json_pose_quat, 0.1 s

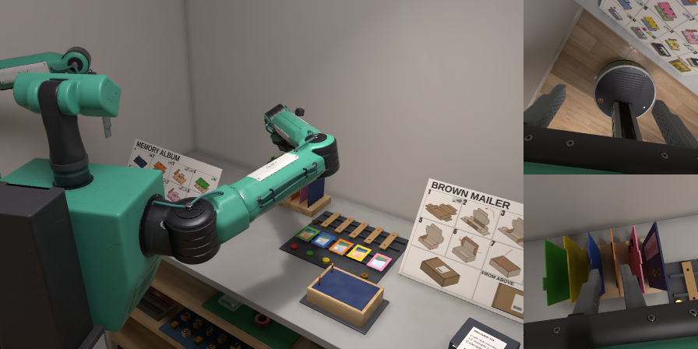R 833 -354 206, 49 -23 -84, -40 -91 1, 26. L 453 212 394, 0 0 -100, 0 -100 0, 110. Base. Camera -703 -574 893, 87 20 -44, 22 -98 0
{"right": {"position": [0.833, -0.354, 0.206], "rotation": [0.065, 0.939, -0.196, 0.276], "gripper": 0.026}, "left": {"position": [0.453, 0.212, 0.394], "rotation": [0.000, 1.000, 0.000, -0.001], "gripper": 0.110}, "base": [0.000, 0.000, 0.000]}

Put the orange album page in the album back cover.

{"right": {"position": [0.835, -0.354, 0.200], "rotation": [0.062, 0.935, -0.209, 0.279]}, "left": {"position": [0.454, 0.212, 0.394], "rotation": [0.000, 1.000, 0.000, -0.002]}, "base": [0.000, 0.000, 0.001]}
